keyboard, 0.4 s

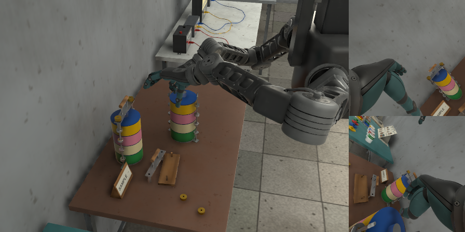R 11 830 1369, -35 93 9, -77 -23 -60, 32, tips 15 23 124, 23 71 125, 6 70 125, -10 41 66. L -41 650 1042, -41 91 11, 79 41 -46, 96, tips 15 12 123, 21 -106 124, 4 -106 125, -13 -107 122. Base. Camera 1125, -1 58 81, 100 1 0

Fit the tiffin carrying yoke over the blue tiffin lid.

R> a40 f54 s78 k14 e20 j5
